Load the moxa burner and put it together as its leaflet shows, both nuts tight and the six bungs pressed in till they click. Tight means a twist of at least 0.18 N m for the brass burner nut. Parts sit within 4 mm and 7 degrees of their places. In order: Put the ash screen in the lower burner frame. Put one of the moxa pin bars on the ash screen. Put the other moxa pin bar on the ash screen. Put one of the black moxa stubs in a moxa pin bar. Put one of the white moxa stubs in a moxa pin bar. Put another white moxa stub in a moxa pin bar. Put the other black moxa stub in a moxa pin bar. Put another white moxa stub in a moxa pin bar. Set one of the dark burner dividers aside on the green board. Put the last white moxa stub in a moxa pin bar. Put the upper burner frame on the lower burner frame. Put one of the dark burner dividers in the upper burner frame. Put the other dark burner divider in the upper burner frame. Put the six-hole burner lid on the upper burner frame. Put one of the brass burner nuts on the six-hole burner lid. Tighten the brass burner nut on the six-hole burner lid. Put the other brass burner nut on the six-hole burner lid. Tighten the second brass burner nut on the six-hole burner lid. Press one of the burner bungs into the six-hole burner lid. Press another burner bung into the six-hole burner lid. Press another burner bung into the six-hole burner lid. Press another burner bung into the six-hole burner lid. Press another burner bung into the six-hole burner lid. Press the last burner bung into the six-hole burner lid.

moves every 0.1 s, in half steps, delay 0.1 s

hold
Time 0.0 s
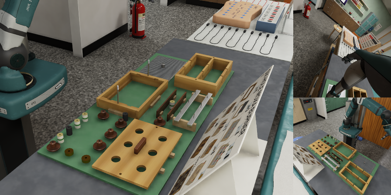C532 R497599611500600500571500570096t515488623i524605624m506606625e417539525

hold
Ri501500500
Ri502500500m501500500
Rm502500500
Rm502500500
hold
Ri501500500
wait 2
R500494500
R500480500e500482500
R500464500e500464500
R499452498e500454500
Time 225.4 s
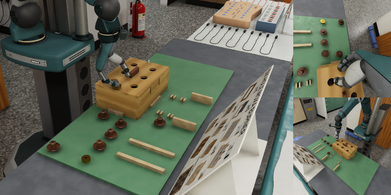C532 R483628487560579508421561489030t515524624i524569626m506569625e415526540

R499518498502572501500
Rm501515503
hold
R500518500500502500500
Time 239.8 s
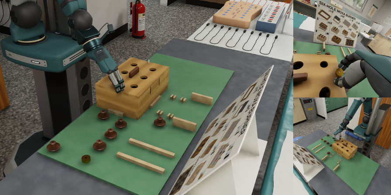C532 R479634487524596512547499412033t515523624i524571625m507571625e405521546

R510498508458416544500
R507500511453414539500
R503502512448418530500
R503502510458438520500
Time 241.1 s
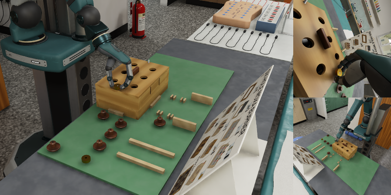C532 R480634487492594467597500475021t515530624i523566625m507565624e406521548

Rt504529488i498486495
R500502500506506498500t505529488i498485496
R499502498515518496500i498486496m500489496
R499502496521528494500
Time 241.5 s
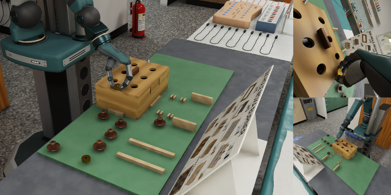C532 R479634487492594468597500474017t514532623i523564624m506563623e407521547

R498502494523530492500
R498502494520528490500
R497502497516524492500t508530487
R497502497513520493500
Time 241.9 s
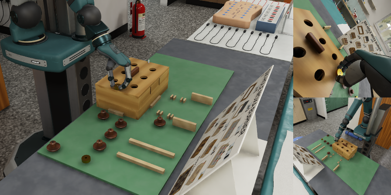C532 R480634487492598484590500456017t512531623i523562625m507564624e407521546

R497502495511518495500
R497502495511518495500m499486494
R497502495511520493500
R497502495510520491500
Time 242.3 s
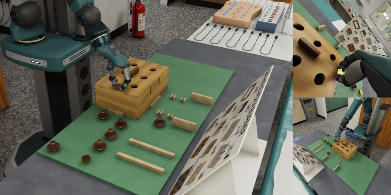C532 R480634488495600493583500445016t516533623i523562625m507565624e407521546

R497502495510520491500
R496502493511520493500
R494502493511518493500
R494502493510520491500
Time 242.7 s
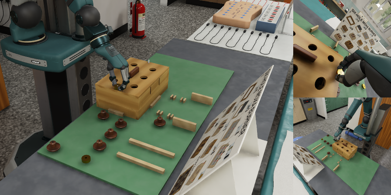C532 R480634488500600500576500435016t515533623i523561625m507565624e407521546

R494502493510520489500
R494502493510522489500
R492502494513528486500
R492502494516534481500
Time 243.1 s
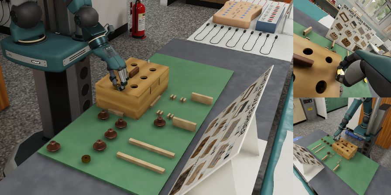C532 R480634488507600506567500425016t514533623i524561625m507566624e406521546

R492502494515534479500
R492502494513532480500
R490502494513532478500
R492502494510524483500
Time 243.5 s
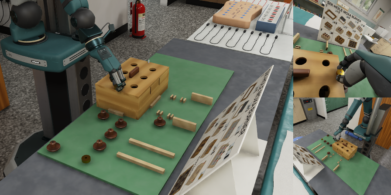C532 R480634488522597512548500412015t512533623i524562625m506565624e406521546

R493502496504514491500t510527488i497487495m499484494
hold
hold
Rt507521492i497490496m500488496
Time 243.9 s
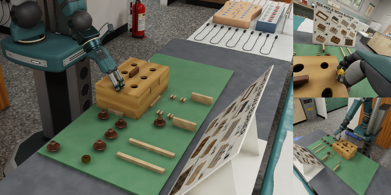C532 R479634487531594513539499408015t512534623i525562625m506565624e405521546

Rt502507498i499496499m500496499
Rt499499500i500501500m500501500
Rt499497500i500503500m500503500
R497500497502502499500t500496500i500504500m500505500
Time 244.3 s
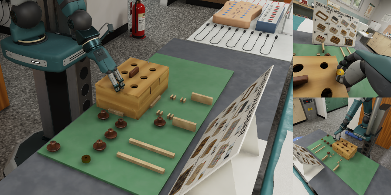C532 R479634487531594513539500408019t512531623i525565626m506566624e405521546

Rt501492500i499506499m501507500
R498500499t502492501i499505500m501503501
Rt502495501
R499496498t502497501m500500501
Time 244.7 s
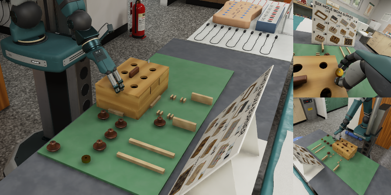C532 R479635487531594513538500408033t513524624i524571625m506572625e405521546

R499480496500500500500
R497464490
R493468473497500503500
R487482452496500507500
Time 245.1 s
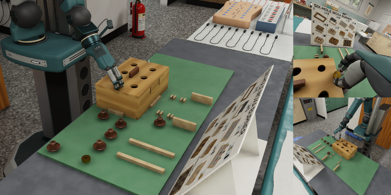C532 R479629485531594512538500407035t515522624i524571625m506572626e403520548

R483494428494500510500
R476498411493500512500
R472500404493500514500
R471500400493498514500
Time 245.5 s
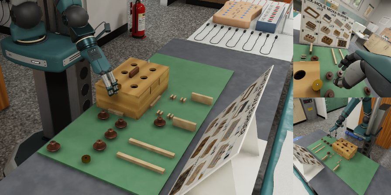C532 R474628469523597508538499408035t515522624i524571625m506572626e404521543

R471500400491496515500
R471502400491496515500
R471508400493496514500
R472514402493496514500
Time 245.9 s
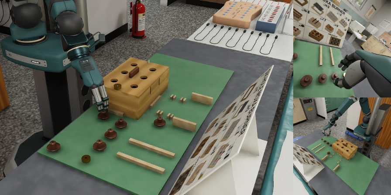C532 R469629448512599504541499409035t515522624i524571625m506572626e407526532

R473528408495494514500
R476544415495494512500
R480564431494496510500
R485574450495496505500
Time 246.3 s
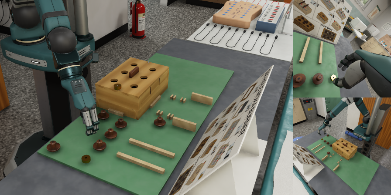C532 R464636429502600502545500410035t515522624i524571625m506572626e410535519

R491568473497498503500
R496552491
R497526497
R498508499
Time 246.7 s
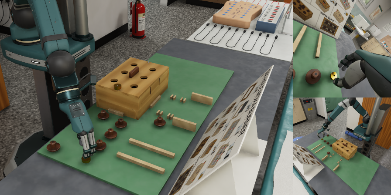C532 R462649424500600500546500411035t515522624i524571625m506572626e413543510

R498500501500500500500
hold
R500504500
R501522502
R501540502
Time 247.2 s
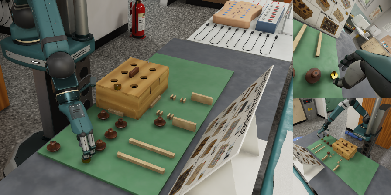C532 R462650423500600500546500411035t515522624i524571625m506572626e413544509

R501538502
R501526502
R501512502
hold
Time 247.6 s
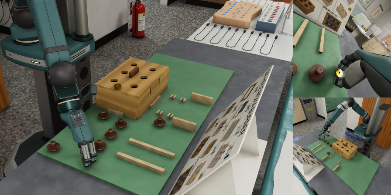C532 R462657424500600500546500411035t515522624i524571625m506572626e415547507

hold
R498500501t500505500i500495500m500494500
hold
Rt500505500i500495500m500494500
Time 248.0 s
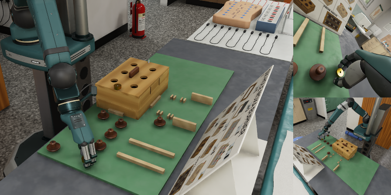C532 R462658424500600500546500411030t515524624i524569625m506569626e415547507

Rt500504500i500495500m500494500
Rt500504500i500495500m500494500
R500500500t500504500i500495500m500494500
Rt500501500i499499500m500498499
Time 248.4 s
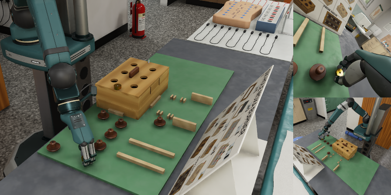C532 R462658424500600500546500411020t515528625i524564626m506563626e415547507

Rt500505499i499498499m500498498
Rt501509498i499497499m500496498
hold
R500496500i500495499m500495499
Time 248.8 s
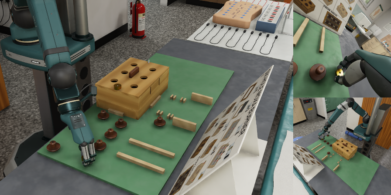C532 R462658424500600500546500411019t515529625i524563625m506562625e415547507

R500474500
R501446502500498500500
R503418512i499496499
R508404521500496500500
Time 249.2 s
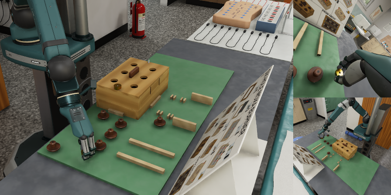C532 R462650424500600500546500411018t515529625i525562626m507561626e414544509

R514406538500494500500
R521414556500492500500
R526432574500490500500
R531452587502486501500
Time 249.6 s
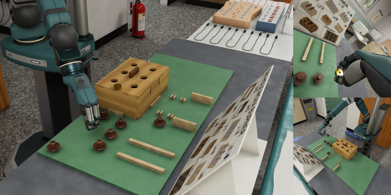C532 R465631434500600499550499414018t515529625i524563626m507561626e410533520

R536472596502484501500
R539486601502484499500
R540494603500482500500
R540498603500480500500
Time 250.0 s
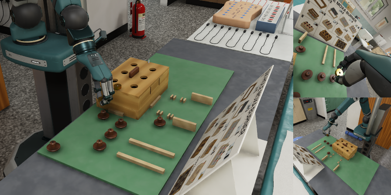C532 R473625454500600500560500420018t515529625i524563626m507561626e408526533

R540500603502480499500
R540500605502480499500
R543500607502478499500
R543500607502478499500
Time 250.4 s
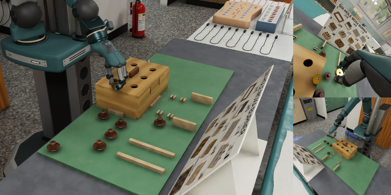C532 R480625476500600499572500430018t515529625i524563626m507561626e406522543

R541500607502478499500
R541500607502476499500
R541502607502476499500
R543500607502476499500
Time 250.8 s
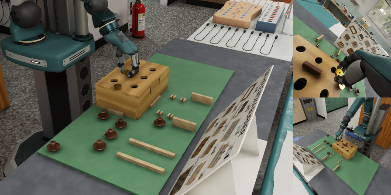C532 R488625497500600499583500444018t515529625i524563626m507561626e404520551

R540500605502476499500
R539500601502476499500
R533500584502480499500
R525500564502486499500
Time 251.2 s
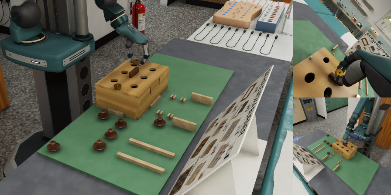C532 R496625518500600500591500459018t515529625i524563626m507561626e404519556

R514500538502492499500
hold
hold
hold
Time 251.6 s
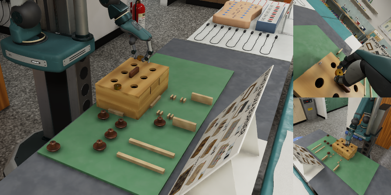C532 R498625524500600500593500463018t515529625i524563626m507561626e405519557

hold
hold
B495500500
B483500500
B470500500
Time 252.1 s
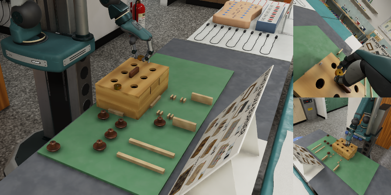C532 R499625525500600500593500463018t515529625i524563626m507561626e405519558

Rt500509498 B463500500
B466500500
B480500500
hold
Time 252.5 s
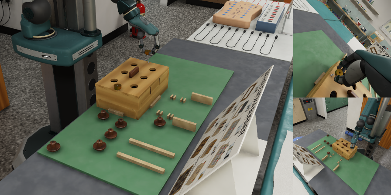C532 R505625539500600500593500463018t515529625i524563626m507561626e411519570

hold
hold
hold
hold
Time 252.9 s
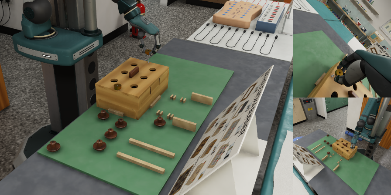C532 R505625539500600500593500463018t515529625i524563626m507561626e412519571

hold
hold
R500500500
R502506499
R504512499501502498500
